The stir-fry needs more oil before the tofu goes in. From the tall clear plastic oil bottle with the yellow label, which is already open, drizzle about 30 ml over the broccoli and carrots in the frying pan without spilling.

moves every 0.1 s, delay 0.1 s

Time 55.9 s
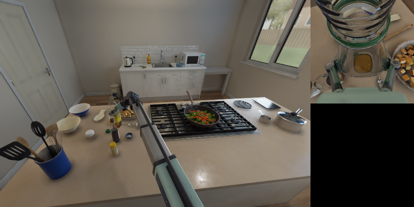C531 R413635446424563516522501598077e467603414

R427496458500476500500
R431495452500478500500
R438495445500482500500
R445496439500486500500
R455501436500490500500
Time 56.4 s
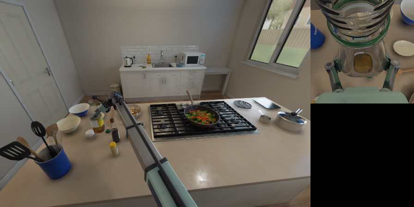C531 R384634429423563492490500599078e441602412

R464507437
R475516445
R484524455
R492528469
R497528481
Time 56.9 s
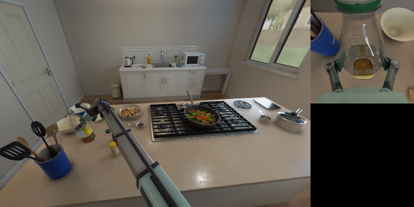C531 R369638405423563486481500598077e428606394

R499522491
R500516496
R500509498
hold
hold
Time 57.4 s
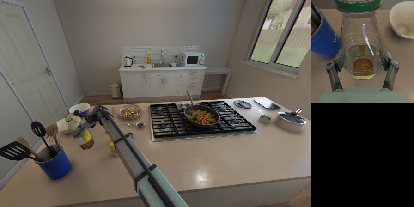C531 R368646400423562486481500598078e428613389

hold
R500500501500500500500
hold
hold
hold
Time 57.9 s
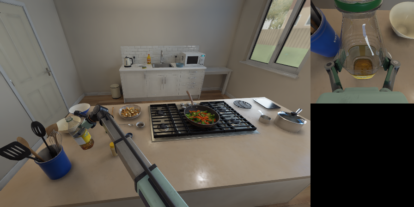C531 R368646400423562486481499598078e428613389

R500500500
hold
hold
hold
hold
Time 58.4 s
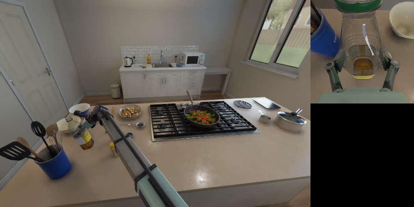C531 R368646400423562486481499598077e428613389

hold
hold
hold
R500500500500500500518
hold
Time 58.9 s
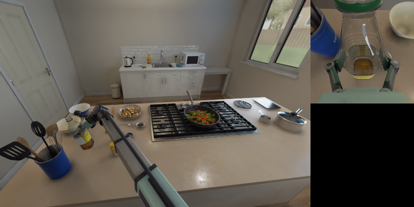C531 R368646400423562486481499598077e428613389

hold
hold
hold
hold
hold
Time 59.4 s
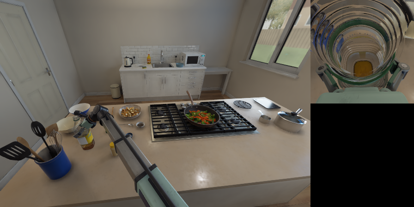C531 R368646400423562486481499598096e428613389

R501496500500500499500
R503490501500500498500
R506480501
R509471502500500498500
R514462503500500497500
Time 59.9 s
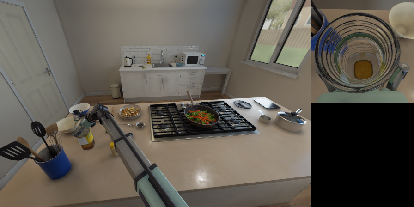C531 R369643400424563486481499598096e428610389

R519455504500500497500
R528451505500500496500
R536451507501500496500
R543457508501500496500
R547466509501500496500
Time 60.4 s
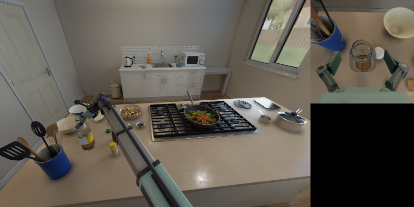C531 R378626402427567486481500598096e434593391

R547477509
R543486508500500497500
R536493507
R528498505500500498500
R518500504
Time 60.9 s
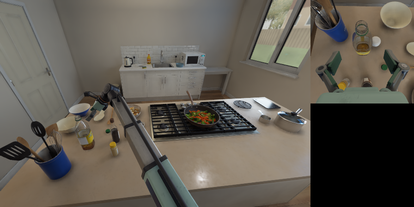C531 R396616405430570487481500598096e449583393

hold
hold
hold
R501500500501500494500
R501500500502500489500
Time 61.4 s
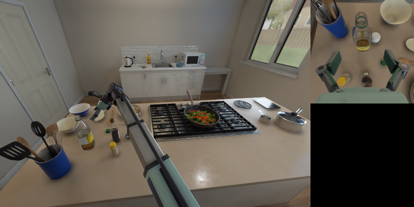C531 R400616406430571487481500598096e453583394

R501501500503500486500
R500501500503500486500
hold
hold
hold
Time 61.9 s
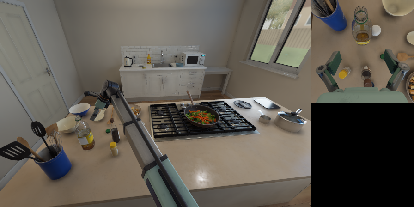C531 R401616406442581489481500598096e447578393

hold
R499500504500497499480
R497500509500495499500
R494501515500491499500
R490503519500488498500
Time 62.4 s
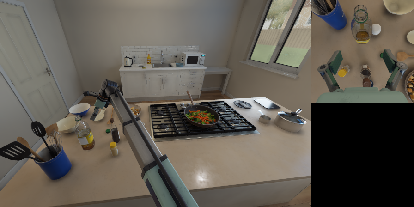C531 R400616407444582488479500598084e445577394

R486505523501484498500
R482507526501482497500
R477510528501479497500
R473513527501478497500
R470518525502477497500
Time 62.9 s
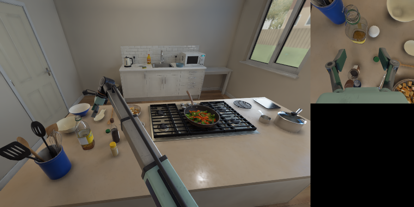C531 R395618416450584478459500591076e436577409

R469522522502477498500
R468524518502476498500
R467527515502476498500
R467530512502476497500
R467533509503477498500
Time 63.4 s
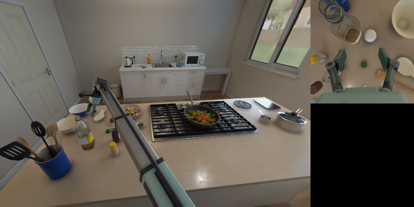C531 R382627425463586465431500573076e417583425

R467536505503477498500
R469538502503477498500
R473538499503478498500
R476537496503479498500
R481533495502482499500
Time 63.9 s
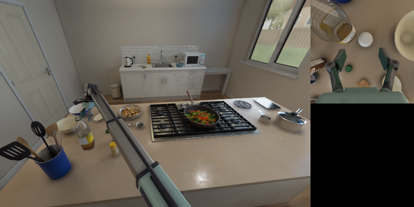C531 R369641427478588459412500547076e397595431

R485529494502485499500
R489523495502489500500
R493517496501492500500
R497510497501495500500
hold
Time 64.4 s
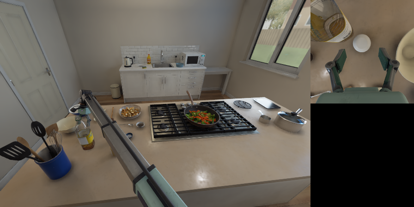C531 R363652425488590458404500527076e386604431

hold
hold
hold
R500505500
R500511499
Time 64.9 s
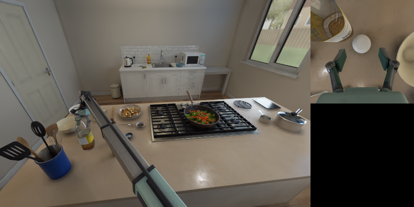C531 R363654425489590458403500525076e385605430

R500518498
R500523498
R500528496
R500533496
R500535495
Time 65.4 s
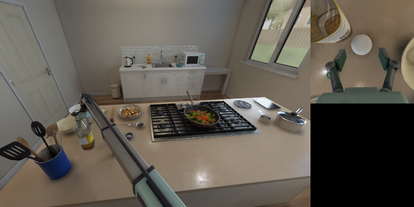C531 R363660424489590458403500525076e385611429

R499533494
R499529494
R499525495
R499519496
R499513497
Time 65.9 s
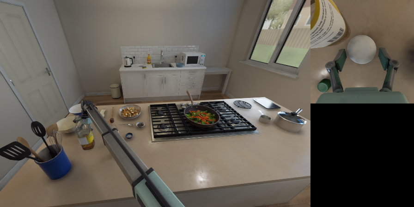C531 R363673422489590458403500525076e385623427

R500508498
hold
hold
R500500500500500500481
hold
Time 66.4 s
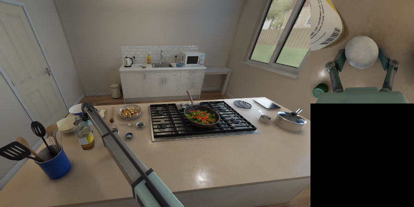C531 R363677421489590458403500525076e385626426

hold
hold
hold
R501497501500498500492
R503495503500496500500
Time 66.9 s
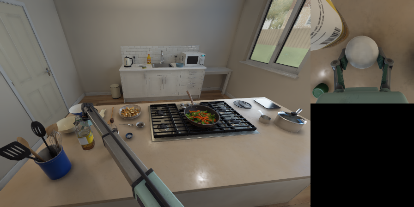C531 R363677421489590458403500525062e385626426

R506493505500492500500
R508494506500488500500
R510496506500484500500
R511497506499481500500
R512500506499481500500
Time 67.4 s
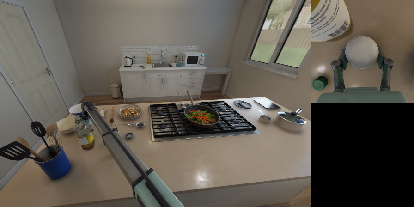C531 R365675423494590457401500514061e385625429

R511502505500482500500
R510505504500487500500
R508506502500492500500
hold
R502503500500499500515
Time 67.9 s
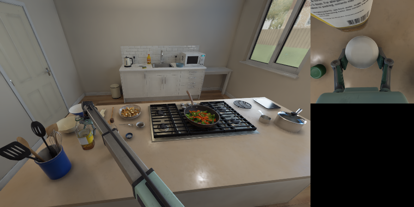C531 R369676425504590456400500492061e383626431

hold
R500500500
hold
R500499500
R500494500500502500500
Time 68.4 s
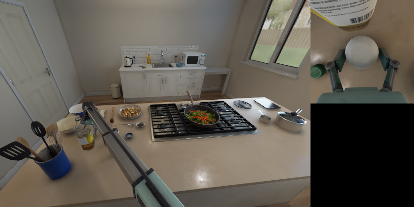C531 R370677425504590456400500491076e384626431

R500487500500505500500
R501477500500508500500
R502469500499511500500
R503459500498515500500
R505452500497518500500
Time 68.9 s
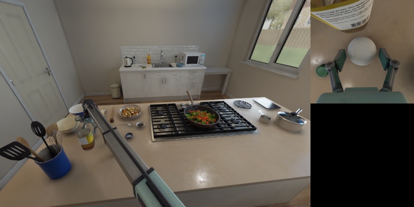C531 R370671425501590456400500498076e386621431

R508446500496521500500
R510444501495522501500
R512445501493522502500
R512448501492522503500
R512456501492519503500
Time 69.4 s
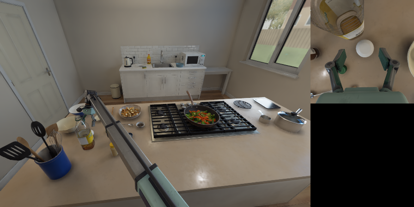C531 R373650425487587453403500526076e395603433

R512463501493517503500
R510472501494513502500
R508479501495510502500
R505487501
hold
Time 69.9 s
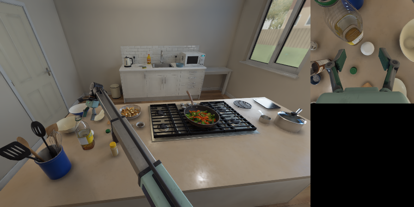C531 R377635425473582449412500547076e407593434

hold
hold
hold
hold
hold
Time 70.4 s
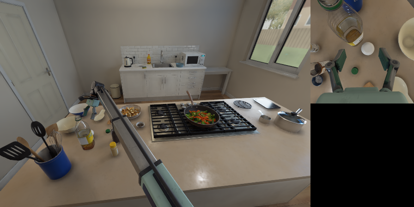C531 R378634425471581449413500549076e408592435

hold
hold
hold
hold
hold
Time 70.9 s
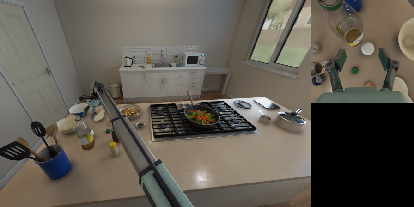C531 R378634425471581449413500549076e408592435

hold
hold
hold
hold
hold
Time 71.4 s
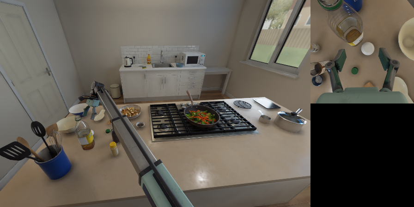C531 R378634425471581449413500549076e408592435

done
